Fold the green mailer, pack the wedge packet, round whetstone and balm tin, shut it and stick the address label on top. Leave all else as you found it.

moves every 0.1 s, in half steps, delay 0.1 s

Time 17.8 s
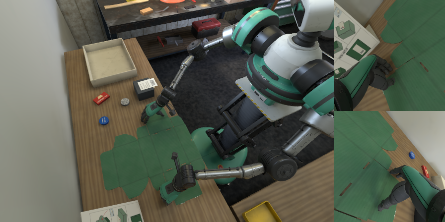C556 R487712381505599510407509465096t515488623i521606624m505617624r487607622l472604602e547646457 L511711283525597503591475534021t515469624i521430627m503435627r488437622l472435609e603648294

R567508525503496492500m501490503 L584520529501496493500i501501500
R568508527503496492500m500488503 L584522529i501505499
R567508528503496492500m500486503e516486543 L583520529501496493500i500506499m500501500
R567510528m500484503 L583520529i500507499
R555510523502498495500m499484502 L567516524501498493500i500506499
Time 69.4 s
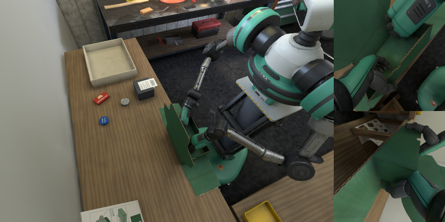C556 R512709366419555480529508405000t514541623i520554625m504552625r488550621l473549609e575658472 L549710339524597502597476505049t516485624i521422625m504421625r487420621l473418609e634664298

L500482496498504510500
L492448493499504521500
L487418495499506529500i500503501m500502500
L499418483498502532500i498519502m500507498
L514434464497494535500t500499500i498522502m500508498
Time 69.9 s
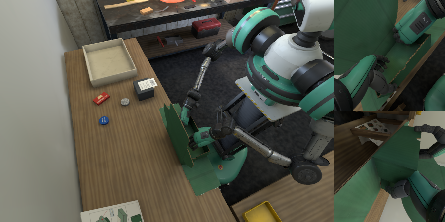C556 R512709366419555480529508405000t514541623i520554625m504552625r488550621l473549609e575658473 L547699338508600500600492502065t515487624i523401624m504414627r487420621l473418609e639663294

L531456443498486532500i499516500
L544476430497480530500i500507500
L551490425496476529500
L552498424495476527500e603440469
L550508428493478528500e593440478
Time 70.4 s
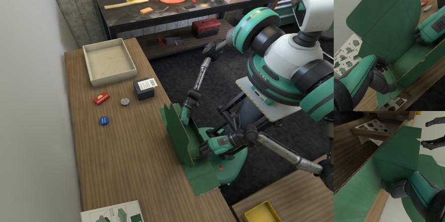C556 R512709366419555480529508405000t514541623i520554625m504552625r488550621l473549609e575658472 L556691323481598497597519517050t515486624i521420625m504420625r487420621l473418609e659654285

L543520433492480530500e586450495
L540534439490480531500e577470519
L537542443488480530500e571486537
L535548443486482531500
L533550444486482531500
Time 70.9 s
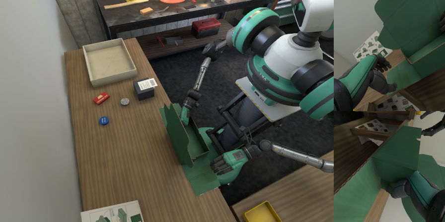C556 R512709366419555480529508405000t514541623i520554625m504552625r488550621l473549609e575658472 L565695307460591486585542530050t515486624i521421625m504421625r487420621l473418609e680644285

L533552444488482530500
L532550445488482530500e528522560
L524540458489486523500
L511520477
L500504496498498505500
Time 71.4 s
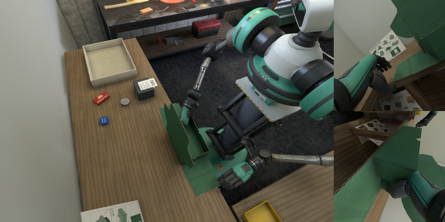C556 R512709366419555480529508405000t514541623i520554625m504552625r488550621l473549609e575658472 L573707293442575469566566536050t515486624i521421625m504421625r487420621l473418609e690647300

hold
hold
L480524494499500498500
L463544487
L451540481499500498500
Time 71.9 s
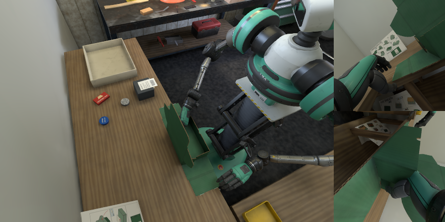C556 R512709366419555480529508405000t514541623i520554625m504552625r488550621l473549609e575658472 L572709292441574469565567535050t515486624i521421625m504421625r487420621l473418609e689649300

L454514482
L464476486500498500500
L478444491
L488422499500496500500
L492414506500494500500
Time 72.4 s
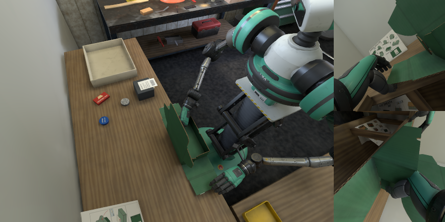C556 R512709366419555480529508405000t514541623i520554625m504552625r488550621l473549609e575658472 L562707288441574468565567536051t515486624i521421625m504421625r487420621l473418609e683654301

L491416518500492500500
L487418528501492502500e503498501
L482424537502492504500e494508507
L480428547504490503500e486520518
L476438558507488501500e474536534
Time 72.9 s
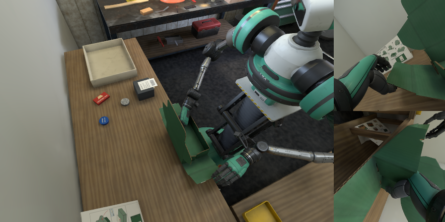C556 R512708366419554480529508405000t514541623i520554625m504551625r488549620l473549609e575658473 L560687295443574465562567541051t514487624i521421625m504421625r487420621l473418609e685653301

L472448562511488495500t501498500
L470466554518490487500
L472480544524496480500
L474492534527500474500t502498501
L475498527531502472500t503498501
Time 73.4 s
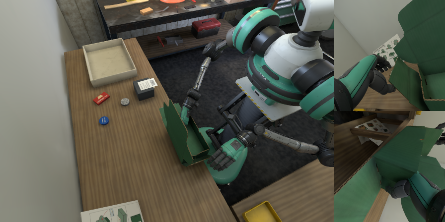C556 R512709366419555480529508405000t514541623i520554625m504551625r488549620l473549609e575658472 L555677307451582469563557553051t513486624i521421625m504421625r487420621l473418609e676663310

L477506517530504470500t507499501
L479510508530506470500t511500501
L480514501528506471500t514500501
L482516500528506471500t516499501
L482516500526510475500t516498501e450506484
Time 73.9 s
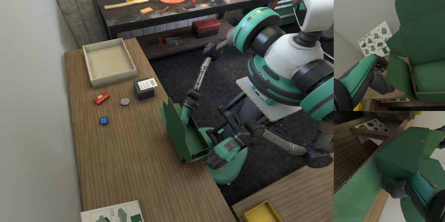C556 R512708366418554480529508405000t514540624i520554625m505550624r488548620l473549609e575658473 L552678311475597495577523559051t508487624i521420625m504421625r487420621l473418609e662668311

L483516501523518478500t515497500i500501500
L485514505515526486500t514496500
L487512506511534490500
L488512512508538494500
L488514512508540494500t506495500i502502500
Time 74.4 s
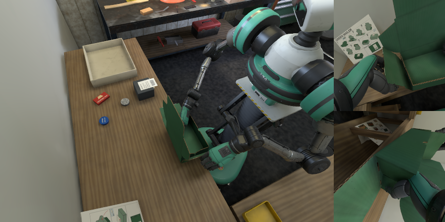C556 R512708366418554480528508404000t514540624i520554625m505549624r488548620l473549609e576658473 L551680312489599513590504542052t522487625i519420625m504421625r487420621l473418609e655668305

L488516512506540495500t502497500
L490516511505540496500t500498500i503502500
L490514511500540500500t498500500
L487514510495540504500t492502500
L485514511493540508500t491502500
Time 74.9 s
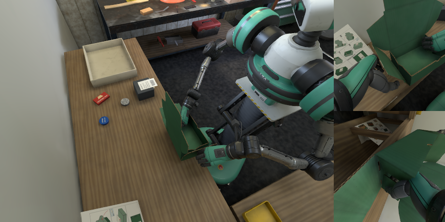C556 R512708367418554480529508405000t515539624i520554625m505548624r488548620l473549609e576658473 L549682315495598520599503510047t524483624i521422625m504421625r487420621l473418609e654664298

L485514511491540509500t493502500
L487516510492540511500
L487516510493540512500i501499500
L488518512494540512500t499501500
L486520513494540512500i502497501
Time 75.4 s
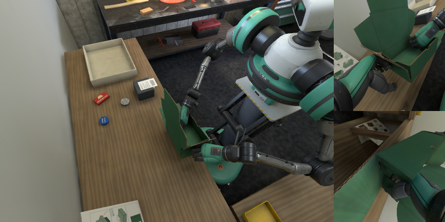C556 R512708368418554479529508405000t515538624i519554625m505547623r488548620l473549609e575657474 L546684318491598516596513477048t516485625i520424625m504421625r487420621l473418609e654661292

L487524515496540511500i503495501
L487528519495542509500i503491501
L489532523494542505500i504488501e475500494
L488536526490542502500i504484501
L489542528488544499500i504481502m501498501
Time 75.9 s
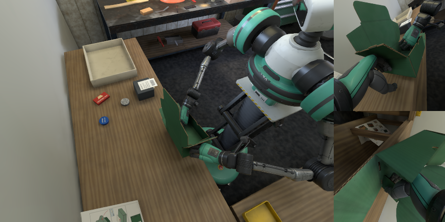C556 R512708367419554479530508405000t515538624i519553625m505547623r488548620l473549609e575656474 L544686318484597518582523447043t515486625i520432624m503424624r487420621l473418609e651658288

L488542530488544499500i504478502m502495501
L490548529488544499500i504475502m502492502
L490550529488544499500i504474501m502489502
L492552530487546500500i504471500m502486503
R492504502499500498500 L493500503499498498500i503470499m502483503
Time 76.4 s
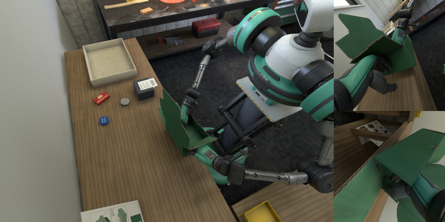C556 R512708368419554478531508405000t514537625i520553625m505546623r488548620l473549609e573655475 L542691318482597519558526423040t515486625i522431625m503432623r487420621l473418609e645658286

L494494505502486495500i503469499m503480504
R496504495 Li502471498m503481502
L496508506i501477498m500498500
Lm500499500
Li500479498m500501499
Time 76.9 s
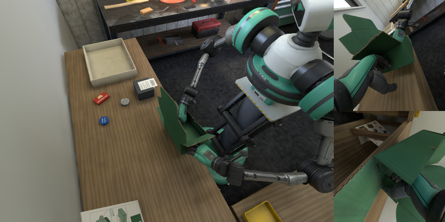C556 R510708370419554476532506406000t515537624i520554625m505546623r488548620l473549609e572654477 L542689318481596520560527425053t515486625i523419625m505416626r487420621l473418609e645658286

Lm500502499
Lm500502499
R509506491 Li501480498m500502500
L501512497m500502500
L506518484i501481498m500502500
L509522473i502482499
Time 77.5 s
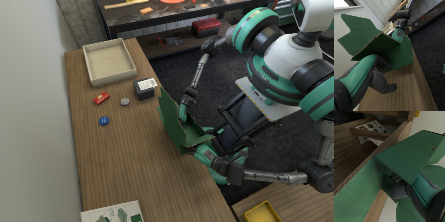C556 R510708370419554476532507406000t515537625i520554625m505546623r488548620l473549609e572654476 L542689318482597519559526424052t515486624i521419625m504419625r487420621l473418609e645657286

L511522468i502485499
L512522465i502489499
L513524463i501493499
L515522457499496498500i500497500
L519518451i499502500
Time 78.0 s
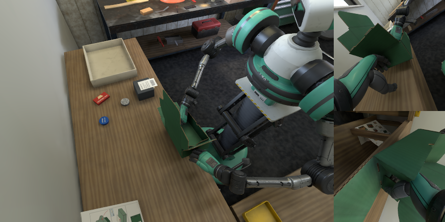C556 R511708368419555477531507405000t515538624i520554625m505548623r488548620l473549609e573655475 L545694311482596519559526424058t515486624i522407625m504420625r487420621l473418609e648656285

L523514445499494498500i499506501
Rt505529486m500493496 L525510441500492500500i499512500
L527506441500490500500i499512500
L529502440499488498500
Rm501491495 L535494443499482498500i500504500
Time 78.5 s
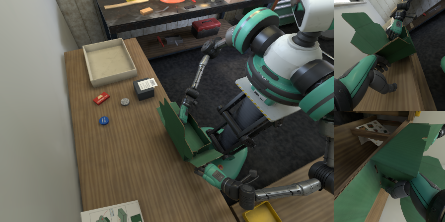C556 R511708368419555478531507405000t514539624i520553625m504550624r488548620l473549609e573655475 L550697297481597518563526427052t515486624i521417625m504421625r487420621l473418609e654654283

L543484446499476498500
L549476450500470500500
L552472451498468501500
L540478463497476499500
L518490482499488498500
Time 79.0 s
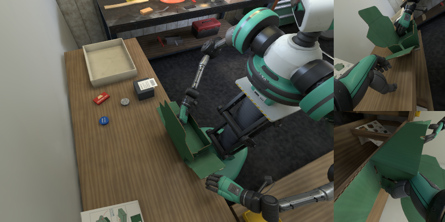C556 R511708368420555478531507405000t513539624i520552624m504550624r488549620l473549609e573655475 L561693284478597513577526442051t515486625i521421625m504421625r487420621l473418609e668648282

Rt507529486r500498499
L497502499
hold
L500500500502498499500
R497506504501500502500m501489494 L503502501514492496500
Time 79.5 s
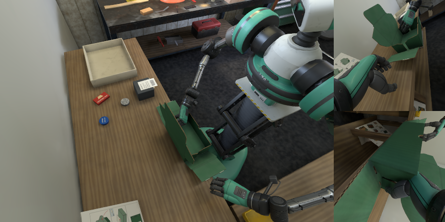C556 R511708368419555478531507405000t513539624i520552624m504550624r488549621l473549609e573655475 L563692281478597512581525446051t515486625i521421625m504421625r487420621l473418609e671646282

R499506503503500501500 L504504500525486492500
L504504500532484489500
R499508503503500501500 L504504498532484489500
L504504500532484489500
R499508503503500501500t508529487i500488495r501497499 L504506500532484489500
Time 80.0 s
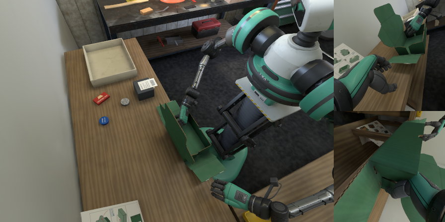C556 R511708368419554478531509405000t513539624i520552624m504550624r488549620l473549609e573655475 L564692282482594529587529460051t515486625i521421625m504421625r487420621l473418609e670648283

R499510503 L504506500533482486500
R499510503503500501500 L504506500533484486500
L504506500532484489500
R497510504 L504508500531484490500
L506508499532482489500
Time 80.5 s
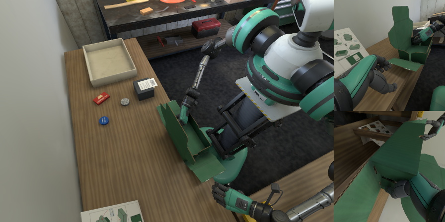C556 R511709368419554479531511406000t514539624i522552624m504550623r488548620l473549609e573655474 L566693283486584552594527481051t515486625i521421625m504421625r487420621l473418609e669650285

L506506499532482487500
L504506500532482487500
Rt509529486i498487494m501489494 L504508503532484489500
L504514509532484489500
L503520516529486491500
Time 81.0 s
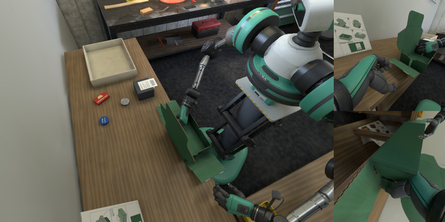C556 R511708368419554479532511406000t514539624i522552624m505550624r488548620l473549609e573655474 L567695283484568571598520502051t515486625i521421625m504421625r487420621l473418609e669653287

L500530529519492493500
L497532535510498498500
L495522527
hold
hold
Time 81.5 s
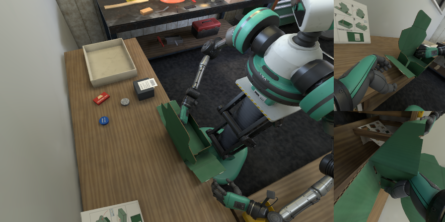C556 R511708368418554479532511406000t516538624i522551624m508550623r489548620l473549609e573655474 L567700290483558580598514511051t515486625i521421625m504421625r487420621l473418609e669656292

hold
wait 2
L500498500
L502496499
hold
Rt508530486m497488493r500497499
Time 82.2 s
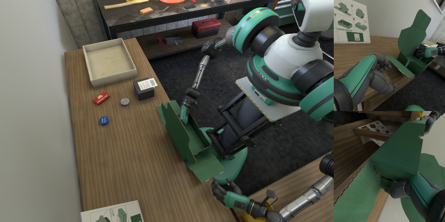C556 R511708368419554479532511406000t516538624i522551624m508550623r489548620l473549609e573655474 L568700290483558580598514511051t515486625i521421625m504421625r487420621l473418609e670656292

hold
hold
L493506512
R497510504501502497500 L487508524497498499500
R495508504503502496500t509530486r501496498 L483496535489496496500
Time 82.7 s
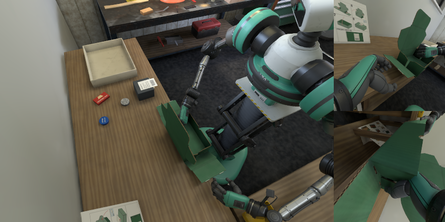C556 R511708368419554479532511406000t515538624i522552624m505549623r488548621l473549609e573655474 L567700291483558580598514511051t515486625i521421625m504421625r487420621l473418609e670656292

R495508504502500495500 L483476535480494494500
L484460536472494491500
L483452539466492489500
L482452542465492488500
R497508504502502499500 L479452545466492489500
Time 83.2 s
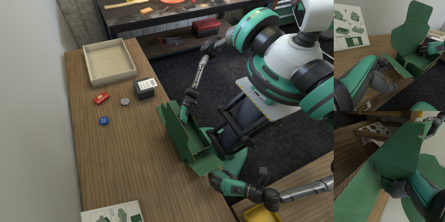C556 R511708368420556479532511406000t515538624i522552624m505549623r489547620l473549609e572655475 L563694300483575565599510514051t515486625i521421625m504420625r487420621l473418609e675651289

L478456546466492489500
L478460551465492488500
L476466551466492485500
L474472552467490487500
L471478551470490488500
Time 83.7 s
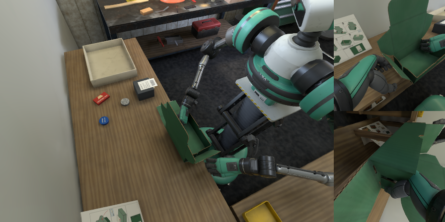C556 R511708368419556480531511406000t515538624i522552624m505549623r489547620l473549609e572655474 L559685310489590542598504517050t515486625i521421625m504420625r487420621l473418609e673645282

L473482550472492489500
L474488543477502493500
Rt510530486m500488493r500497498 L480496536481512498500
L483504524486522502500
L487506515490528507500
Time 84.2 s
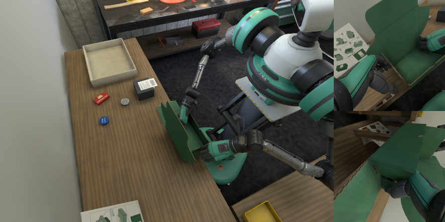C556 R511708368420556480531511406000t516538624i522552624m505549623r488547620l473549609e572655474 L553682321495598519599502517050t515486625i521421625m504420625r487420621l473418609e658655285

L492504506494522507500
hold
L498500501500502500500
Li500499500
hold
hold
